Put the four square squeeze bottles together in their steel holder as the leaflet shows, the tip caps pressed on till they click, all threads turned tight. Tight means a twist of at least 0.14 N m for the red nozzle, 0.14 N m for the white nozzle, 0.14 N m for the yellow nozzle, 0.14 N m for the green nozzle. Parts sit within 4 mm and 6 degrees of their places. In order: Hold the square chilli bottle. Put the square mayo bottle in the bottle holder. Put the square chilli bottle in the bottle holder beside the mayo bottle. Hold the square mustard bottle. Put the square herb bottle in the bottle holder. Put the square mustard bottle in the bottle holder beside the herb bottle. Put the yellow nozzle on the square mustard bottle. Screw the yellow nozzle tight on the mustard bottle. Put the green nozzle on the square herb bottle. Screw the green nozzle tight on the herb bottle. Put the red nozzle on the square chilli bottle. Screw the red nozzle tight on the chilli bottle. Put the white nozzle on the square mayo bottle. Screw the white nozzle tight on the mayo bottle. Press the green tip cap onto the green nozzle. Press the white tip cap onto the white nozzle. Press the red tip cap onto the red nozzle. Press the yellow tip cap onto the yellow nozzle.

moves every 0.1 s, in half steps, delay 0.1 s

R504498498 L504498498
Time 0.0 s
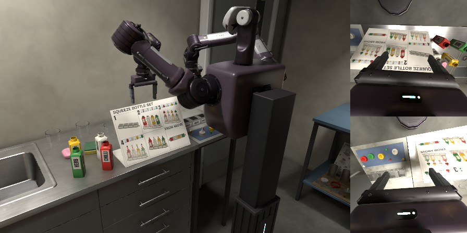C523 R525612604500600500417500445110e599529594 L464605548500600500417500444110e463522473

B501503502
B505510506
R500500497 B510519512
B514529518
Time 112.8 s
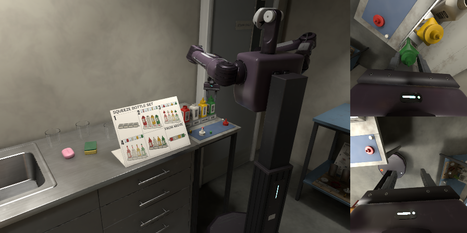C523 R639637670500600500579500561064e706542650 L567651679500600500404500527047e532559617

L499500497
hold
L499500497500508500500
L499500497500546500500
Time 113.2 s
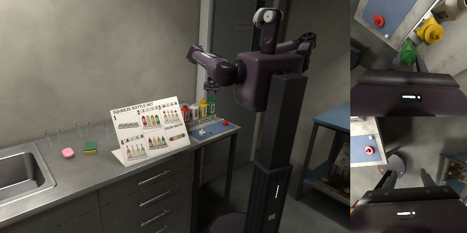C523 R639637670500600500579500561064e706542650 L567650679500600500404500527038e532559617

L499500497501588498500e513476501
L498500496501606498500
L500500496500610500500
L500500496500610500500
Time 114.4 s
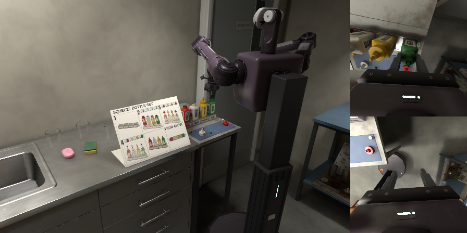C523 R639638671500600500579500561064e705542651 L567651679499600500580500559038e539547616

L499500494498610499500e505504503
L499500494500610500500e507502504
L499500494500610500500e507504504
L498500496498610499500e504510505
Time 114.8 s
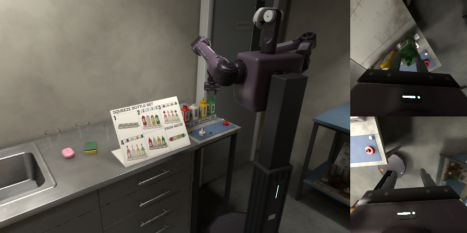C523 R639637671500600500579500561064e705542651 L568651679500600501595501470038e538547616

L498500496498608499500e504510505
L498500496500606500500e507504504
L498500496500602500500e510502504
L498500496499582502500e510502504
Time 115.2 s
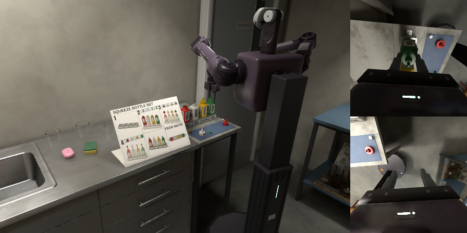C523 R639637671500600500579500561064e705542651 L568651679500600500552500415038e538547616

L498500496499562502500e502510504
L498500496500544500500
L498500496500532500500
L499500494500522500500
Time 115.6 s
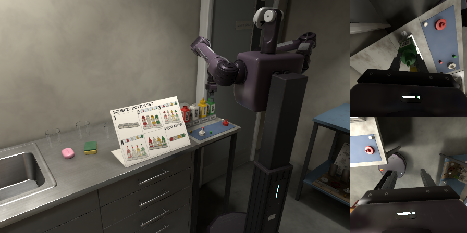C523 R639637671500600500579500561064e705542651 L567651679500600500507500400038e538547616

hold
hold
L500500496500504500512
hold
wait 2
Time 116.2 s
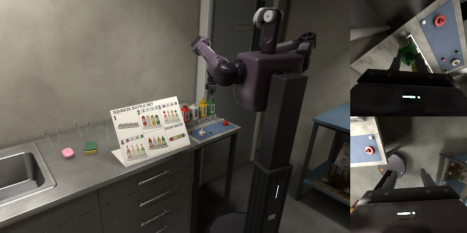C523 R639637670500600500579500561064e705542651 L567651679500600500500500400037e538547616

hold
L498498496500504500500
hold
hold
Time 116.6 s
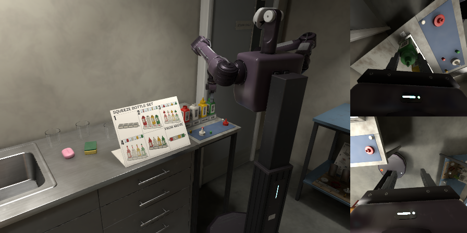C523 R639637670500600500579500561064e705542651 L567651679500600500498500400049e538547616

hold
L499478497500492500506
L499456497500480500500
L503430492500454500500
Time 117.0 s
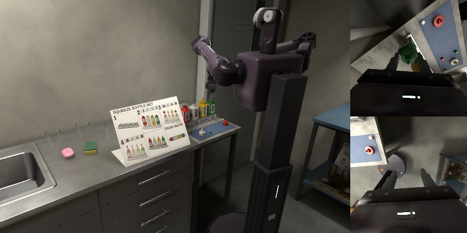C523 R639637671500600500579500561064e705542651 L567648679500600500502500400049e538546616

L506420487500430500500
L512442481500410500500
L518476476500396500500
L519496474500392500500e488520504
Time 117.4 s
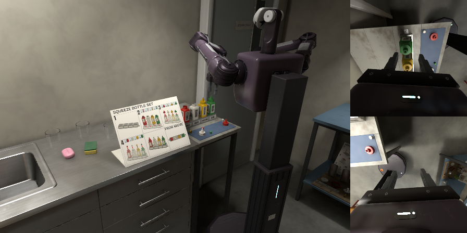C523 R639637670500600500579500561064e705542651 L570635676500600500556500417055e535541613

L519500474500392500500e494510501
L521500475500390500500e500500500
L523500472500390500500e499504502
L526510467500390500500e492520505
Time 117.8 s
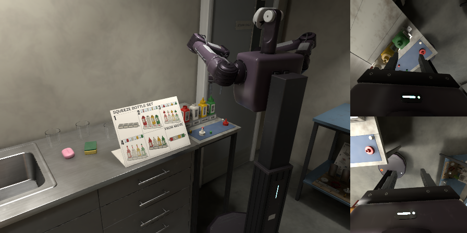C523 R639637671500600500579500561064e705542651 L574635671500600500599500486055e533543613

L529530462500394500500e495530508
L535556456500404500500e500534512
L543578451500414500500e501552517
L544584450500422500500e504562519
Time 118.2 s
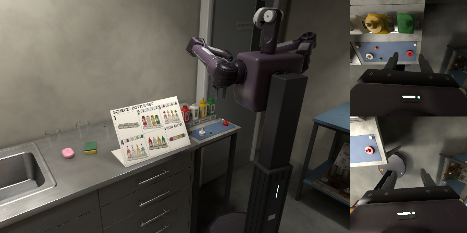C523 R639637670500600500579500561064e705542651 L582644663500600500581500559055e531549614

L540580452500430500500
L533570459500444500500
L525558468501458498500
L515546476501470498500
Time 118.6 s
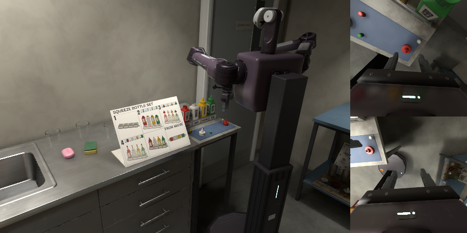C523 R639637671500600500579500561064e705542651 L591662653500600500541500591055e533564618

L508536484500482500500
L503526492500492500500
L500518496
L499510497
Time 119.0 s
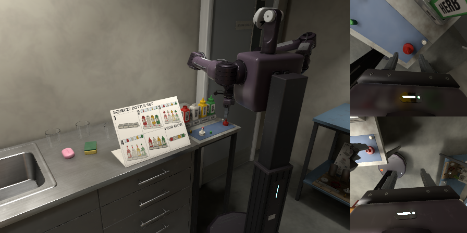C523 R639637670500600500579500561064e705542651 L592669652500600500533500594055e533569619

L499506497
hold
hold
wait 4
L498516496
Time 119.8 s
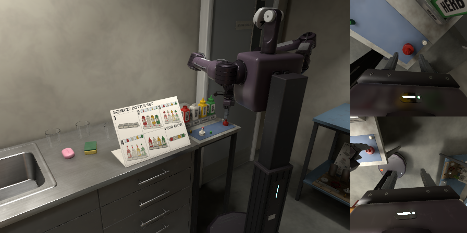C523 R639637670500600500579500561064e705542651 L592670652500600500533500594055e534570619

L498534496
L499548494
L499552494
L498546496
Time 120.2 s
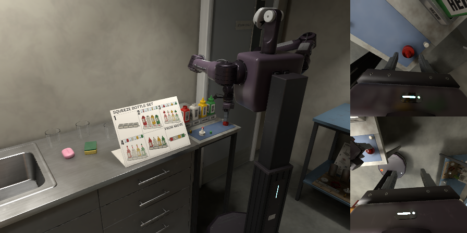C523 R639637670500600500579500561064e705542651 L592677651500600500533500594055e535574619

L498532496e514516504
L498516496
hold
hold
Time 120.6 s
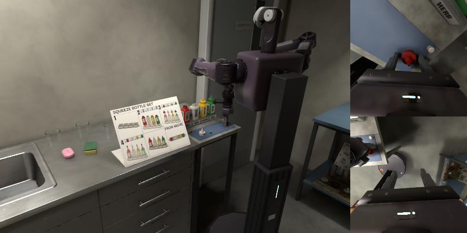C523 R639637671500600500579500561064e705542651 L592684651500600500533500594055e536577619

hold
L499498497500498500472
hold
hold
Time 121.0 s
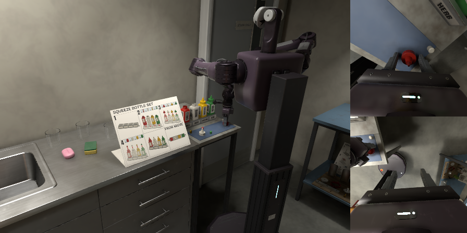C523 R639637670500600500579500561064e705542651 L592684651500600500533500595055e536578619

hold
hold
hold
hold
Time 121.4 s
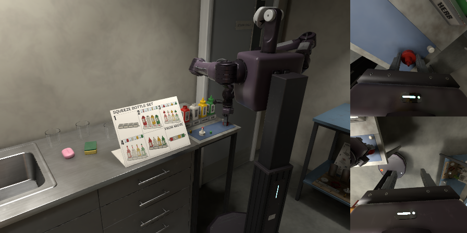C523 R639637670500600500579500561064e705542651 L592684651500600500533500595038e536578619

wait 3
L488484497500494500500
L473466495500486500500
L449440491500476500500
L432422488500468500500
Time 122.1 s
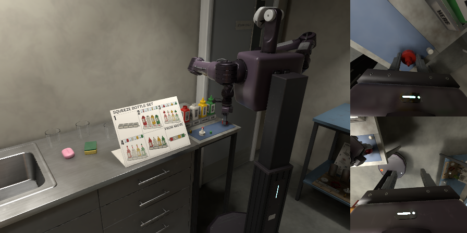C523 R639638671500600500579500561064e705542651 L589681651500600500528500596038e533576618

L423410487500462500500
L420406487500460500500e441434455
L422406489499460502500e449424453
L423406487499460502500e458418447
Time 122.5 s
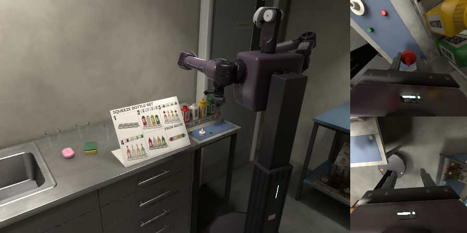C523 R639638670500600500579500561064e705542651 L573662649500600501501499600038e518564609

L422406489498460499500e461426442
L420410487498458499500e467430436
L416420487500448500500e472436435
L410436485499434502500e474452436
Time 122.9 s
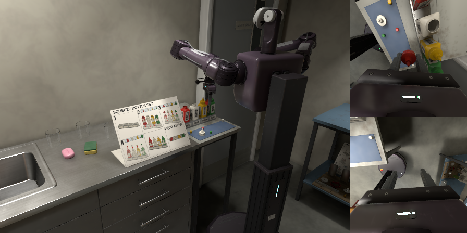C523 R639637670500600500579500561064e706542651 L554640647500600501465499594038e506544591

L410464485497418501500e470486446
L413486488500410500500e468512456
L420498487500412500500e479504463
L429500488500418500500e487494468
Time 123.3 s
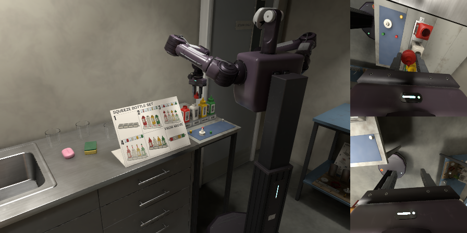C523 R639637670500600500579500561064e705542651 L537633644500600500421500562038e501543582

L443500490500432500500
L453504492499446502500
L465510495499460502500
L479516496500474500500
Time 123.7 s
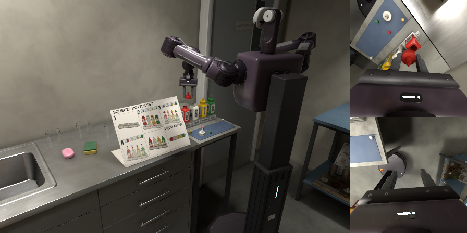C523 R639637670500600500579500561064e705542651 L523634642500600500401500513038e498544575

L489518495502486501500
L497514498
L501508498500500500500
L502504497
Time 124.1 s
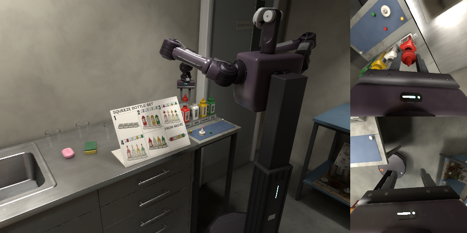C523 R639637670500600500579500561064e705542651 L520637642500600500400500500038e496546575

L502502497
hold
hold
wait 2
L503498499
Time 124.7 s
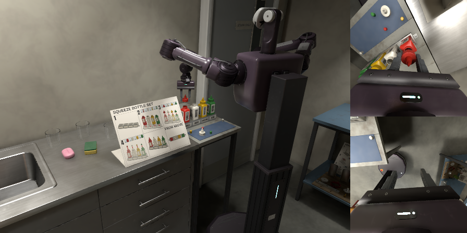C523 R639637670500600500579500561064e705542651 L520638642500600500400500500038e496547575

hold
L504498498
hold
hold
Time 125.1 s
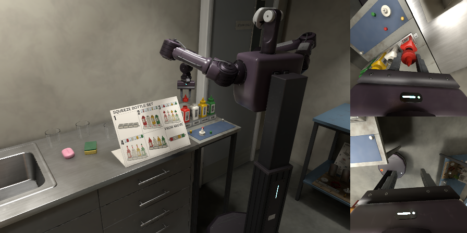C523 R639637670500600500579500561064e705542651 L520638642500600500400500500038e497547575

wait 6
L499516497
L498534499
L498538499
L501532498
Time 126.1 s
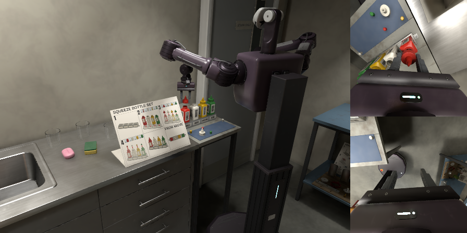C523 R639637670500600500579500561064e705542651 L520642642500600500400500500038e496548576

L501524498
L502518497
L502514497e504500509
L499512497
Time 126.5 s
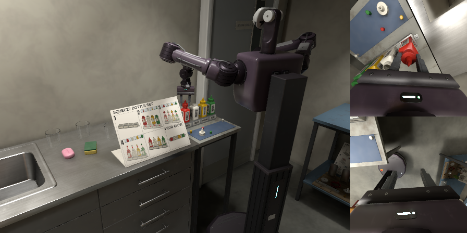C523 R639637670500600500579500561064e705542651 L520648643500600500400500500038e496551577

L499506497
hold
hold
hold
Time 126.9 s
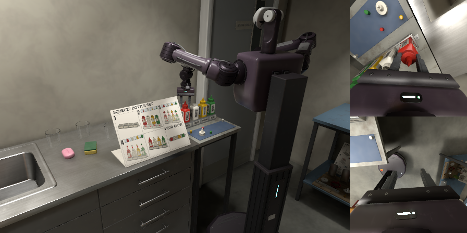C523 R639637670500600500579500561064e705542651 L520649642500600500400500500038e496551578

L501502498500546500500
L501502498500592500500
L501502498500608500500e503502507
L501502498500610500500
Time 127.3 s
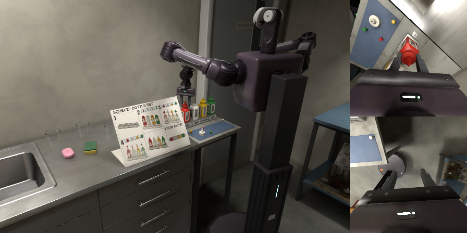C523 R639637670500600500579500561064e705542651 L520649642500600500410500543038e497550578

L499502497500612500500e501506506
L502502497500612500500
L502502497500610500500
L502502497500610500500e501502506
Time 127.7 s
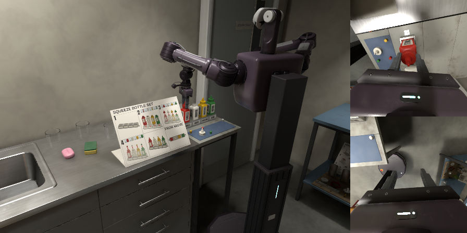C523 R639637670500600500579500561064e705542651 L520649643500600500471500596038e497550578

L502502497500612500500
L500502496500612500500e504504509
L500502496498612499500
L500502496498610499500e501504506
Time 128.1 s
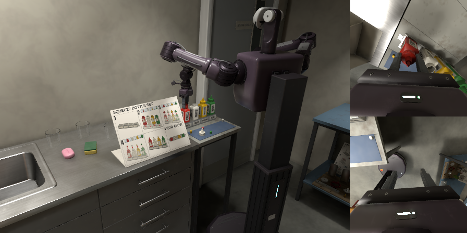C523 R639637670500600500579500561064e705542651 L520650643500600500552500585038e497550578

L502502497500610500500e500512507
L500502496500610500500
L500502496500612500500e503502507
L500502496500612500500
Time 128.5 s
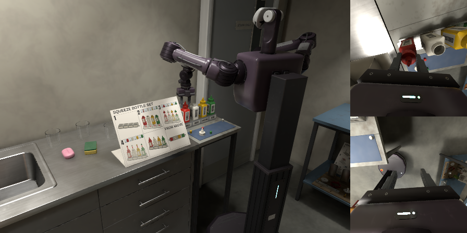C523 R639637670500600500579500561064e705542651 L520650643500600500598500519038e497550578

L500502496500610500500
L499502497500610500500e502506508
L499502497500612500500
L499502497500604500500
